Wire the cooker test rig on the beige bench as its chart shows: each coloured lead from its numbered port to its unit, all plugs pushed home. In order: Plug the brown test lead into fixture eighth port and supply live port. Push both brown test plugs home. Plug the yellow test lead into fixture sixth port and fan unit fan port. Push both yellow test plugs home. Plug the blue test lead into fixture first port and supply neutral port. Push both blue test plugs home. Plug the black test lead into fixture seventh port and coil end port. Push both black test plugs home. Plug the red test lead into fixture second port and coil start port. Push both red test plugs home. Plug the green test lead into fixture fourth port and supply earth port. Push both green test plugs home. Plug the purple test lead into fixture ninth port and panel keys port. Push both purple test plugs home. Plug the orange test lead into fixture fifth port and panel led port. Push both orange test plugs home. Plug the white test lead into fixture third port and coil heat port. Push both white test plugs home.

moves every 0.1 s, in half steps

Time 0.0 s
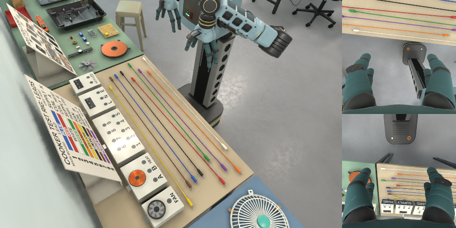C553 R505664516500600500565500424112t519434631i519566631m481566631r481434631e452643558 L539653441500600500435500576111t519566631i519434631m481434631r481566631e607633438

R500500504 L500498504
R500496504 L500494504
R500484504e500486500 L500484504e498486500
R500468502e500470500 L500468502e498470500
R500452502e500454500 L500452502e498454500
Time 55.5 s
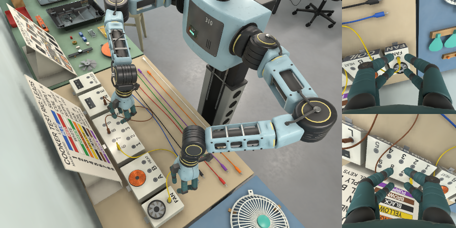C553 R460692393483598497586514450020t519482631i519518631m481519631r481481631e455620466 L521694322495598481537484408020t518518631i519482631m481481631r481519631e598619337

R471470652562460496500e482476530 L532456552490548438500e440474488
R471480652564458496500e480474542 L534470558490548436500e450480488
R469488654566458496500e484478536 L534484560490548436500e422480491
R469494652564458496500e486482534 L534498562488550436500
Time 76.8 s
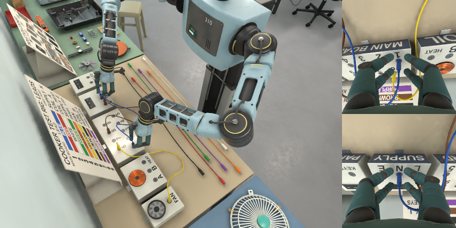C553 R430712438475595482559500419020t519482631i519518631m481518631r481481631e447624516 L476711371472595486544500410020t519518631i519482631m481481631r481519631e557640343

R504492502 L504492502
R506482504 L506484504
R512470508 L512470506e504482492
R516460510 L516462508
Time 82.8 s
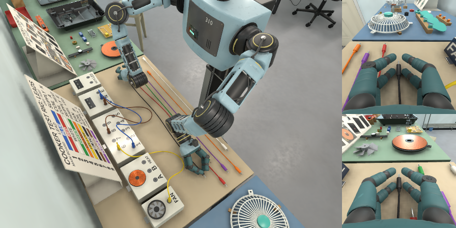C553 R444725492449542575583500556008t519488631i519512631m481515631r481487631e450639488 L544725347551542425417500444008t519512631i519488631m481485631r481513631e541640352

Rt500505500i500495500r500504500 Lt500495500i500505500m500506500r500496500
Rt500505500i500495500m500494499r500504500 Lt500495500i500505500m500506500r500496500
Rt500505500i500495500m500498499r500499500 Lt500495500i500505500m500501499r500501500
Rt500505500i500496500r500499500 Lt500495500i500505500r500501500
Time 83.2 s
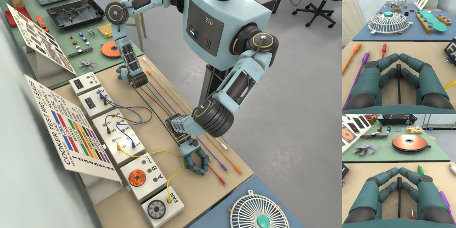C553 R444725492449542575583500556000t519493631i519507632m481514632r481488631e450639488 L544725347551542425417500444000t519507631i519493631m481487632r481513631e541640352

Rt500501499i500496498m500493498r500505498 Lt500499499i500504498m500507497r500495498
Rt500502498i500494497m500490497r500508498 Lt500498498i500506497m500510497r500492497
Rt500502498 Lt500496498i500507496m500511497r500490497
Rt500504498i500493497m500489496r500508497 Lm500510497
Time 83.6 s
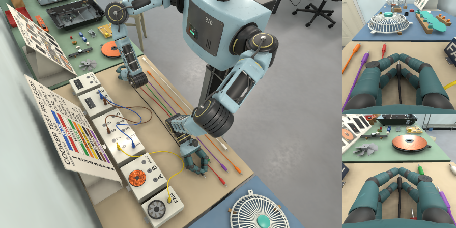C553 R444725492449542575583500556000t519493630i519506631m481513632r481490631e450639488 L544725347551542425417500444000t519507631i519494631m481488631r481512631e541640352

R500498500i500494497r500508497 L500494502
R502490498m500490497 L500488504
R502480498t500504499 L498478504
R504470498 L500470506
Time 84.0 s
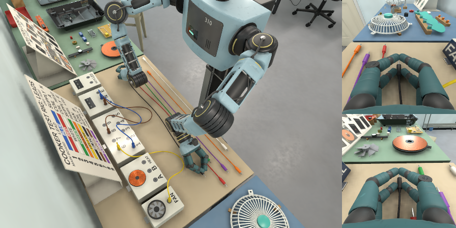C553 R444724492449543575583500556000t519493631i519505631m481513632r481490631e450638488 L543724348551542425417500444000t519506631i519494631m481489632r481512631e541639351

R504462500 L500462504
R504458498 L500458504
R504462498 L500462504
R502468498 L500470502
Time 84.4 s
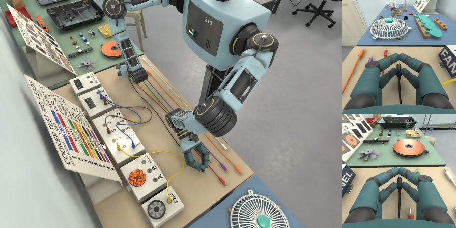C553 R444718491449543574583500556000t519493631i519506631m481513632r481490631e448634490 L543717348551542425417500444000t519506631i519494631m481489632r481512631e541635349

R502480500 L502480502
hold
hold
R502498502
hold
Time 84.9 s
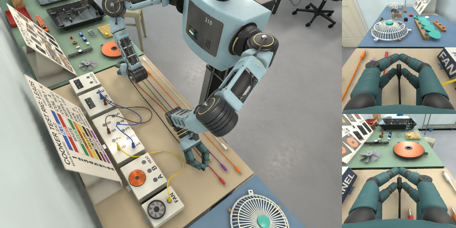C553 R444716491449543575583500556000t519493631i519506631m481513632r481490631e448632490 L543716348551542425417500444000t519506631i519494631m481489632r481512631e542634349

hold
R518492510 L516492512
R534484522 L532486524
R556476536 L552476542
R572470545 L568470553
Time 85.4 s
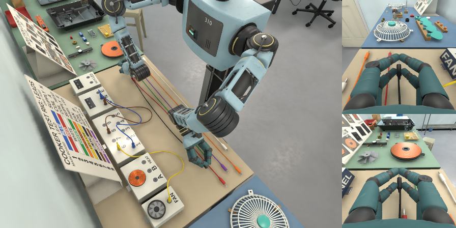C553 R448714494449543575582500557000t519493631i519506631m481513632r481490631e448632492 L547714351551542425417500444000t519506631i519494631m481489632r481512631e543633348

R584466549 L578466561
R582464549 L578464559e508504496
R558466534 L556468542
R528466514 L528472522
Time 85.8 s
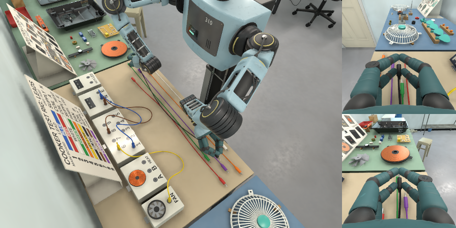C553 R460709501448543574582500557000t519493631i519506631m481513632r481490631e447632495 L558709360550542425417499444000t519506631i519494631m481489632r481512631e544634347

R502458494500504500500 L504470504500496502500
R488446476496506500500 L490462494502494504500
R484430454486510502500 L482450488502490514500
R482420434476514502500 L476438484504484526500
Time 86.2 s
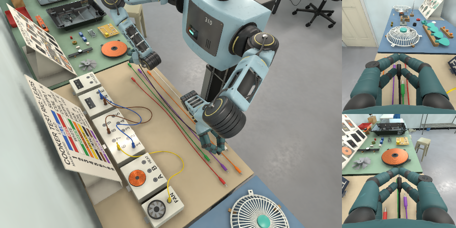C553 R460701498451545574584502555000t519493631i519506631m481513632r481490631e446626498 L558703360551544426419498442000t519506631i519494631m481489632r481512631e546629345

R483416410462522504500 L466428482506474540500
R485416388450528504500e500414508 L458422480508468552500
R489424370440534504500e504424498 L448424480510462560500
R493432358434536504500e506438492 L440428478510460566500
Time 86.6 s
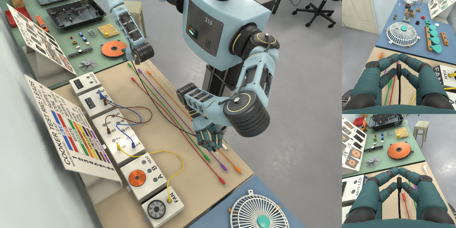C553 R457689482460562568590515540000t519493631i519506631m481512632r481490631e446614500 L551692357549560437431482430000t519506631i519494631m481489632r481512631e559617339

R497444352432536505500e506460486 L430434481513458568500
R499456348432536505500e504476480 L424442483513456568500
R501466344430538505500e504486472 L418454485513456568500
R503476342430538505500e504494466 L412464485511458568500
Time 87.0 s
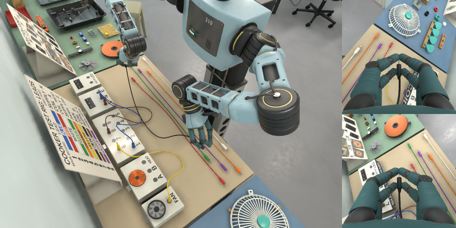C553 R457682458470582548595527514000t519493631i519506631m481512632r481490631e447609497 L539683355536580452460467414000t519506631i519494631m481489632r481512631e574609336

R505486340430538505500e504500462 L408476483511458570500
R507496338428538505500 L404488485511458570500
R507504336428538505500 L402502485513456570500
R505512334428538505500 L402516487513458570500
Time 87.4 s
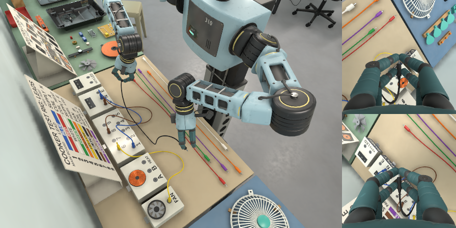C553 R458680431475594521594529483000t519493631i519506631m481512632r481490631e447609490 L524681352513592463495463407000t519506631i519494631m481489632r481512631e580610336

R503524334428538505500 L404532485513458572500
R501534336428536505500 L406546487513458572500
R499544342428536505500 L416558487513458572500
R495554354428536505500 L426566487513458570500e510536498
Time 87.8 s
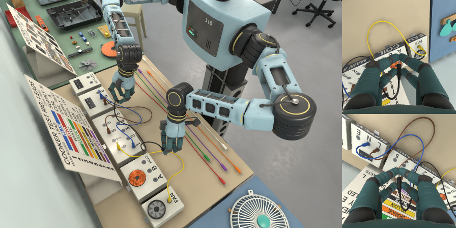C553 R458685404473596491587520454000t519493631i519506631m481512632r481490631e449615481 L508687349485594469530474408000t519506631i519494631m481489632r481512631e582614335

R491562374434532504500 L440568488512464564500
R489566398442528504500 L452566492510470554500
R485566424456520502500 L466558494508478542500e508548502
R486560448468514502500 L474548496506484528500e502548502
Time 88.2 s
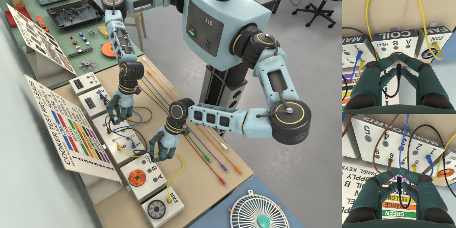C553 R456695385468589467577504437000t519493631i519506631m481512632r481490631e452625474 L498697347463588469552492415000t519506631i519494631m481489632r481511631e583620335

R486550468 L484536498e502542502
R488536482 L490526498500496508500
R492522492
R498512498
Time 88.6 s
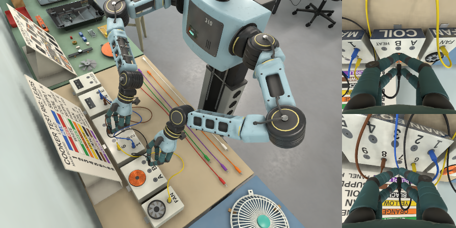C553 R454702381467586461575500434000t519493631i519506631m481512632r481490631e453630472 L496702346458585468556497417000t519506631i519494631m481489632r481511631e583625335

L500502502500500502500
hold
hold
hold
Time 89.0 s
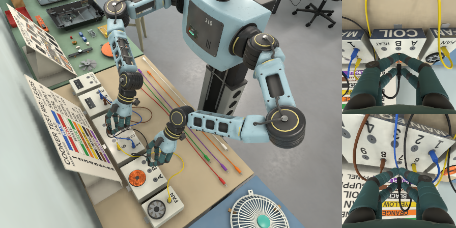C553 R454702380466586461575499434000t519493631i519506631m481512632r481490631e453630472 L495702346458585469556497417000t519506631i519494631m481489632r481511631e583626335

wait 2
R500498504 L500498504
L500498506
hold
R500498504
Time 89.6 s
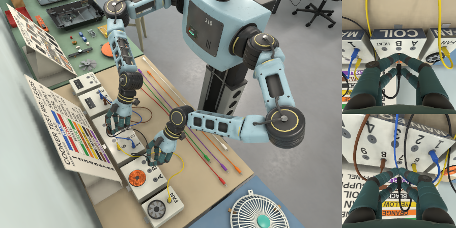C553 R454702381466586461575499434000t519493631i519506631m481512632r481490631e453630472 L495702346458585469556497417000t519506631i519494631m481489632r481511631e583626335

hold
hold
R502510504498500500500 L500510502
R502522502496500502500 L502522502500500502500
R502532502 L502532502
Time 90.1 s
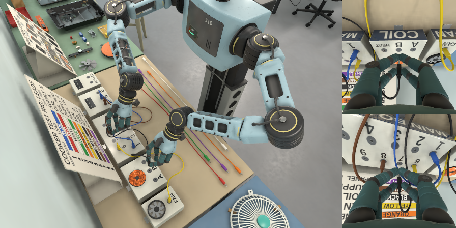C553 R454704381466585460575499434000t519493631i519506631m481512632r481490631e453631473 L495704346457585469556497417000t519506631i519494631m481489632r481511631e583626336

R502536502496500502500 L502536502502500502500
R502536502496500502500 L500536502502502504500e498524504
R502534504496500502500 L500536502e500526504
R502524502 L502524502
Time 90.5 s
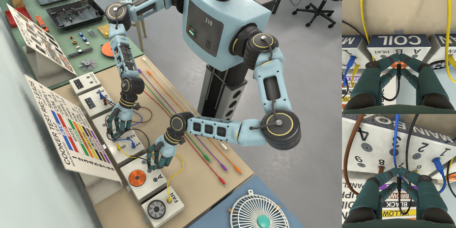C553 R454710381465584459575499434000t519493631i519506631m481512632r481490631e454635472 L495710346456585470555499417000t519506631i519494631m481489632r481511631e583629336

L502514502
R502504504498500500500
hold
R502500504
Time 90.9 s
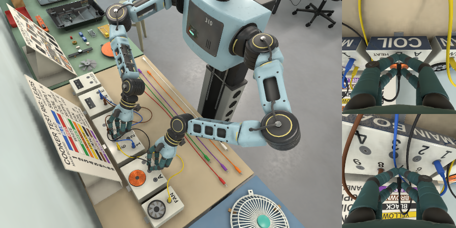C553 R454711381465584458575498434000t519493631i519506631m481512632r481490631e455636472 L495712346456584470555499417000t519506631i519494631m481489632r481511631e583631336

hold
hold
R500502502502500502500 L500500502
R500504500 L500502502498498502500
R500508500 L498504502e500514502
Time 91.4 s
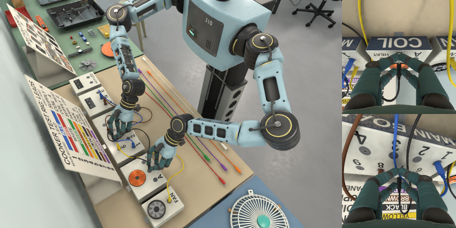C553 R454712380465584458575499434000t519493631i519506631m481512632r481490631e455636472 L495712346455584469556499417000t519506631i519494631m481489632r481511631e583631336

R500508502502500500500 L500506502e502518504
R500510502 L500508502e502518504
R500508504 L502510502e502516504
Le500510502
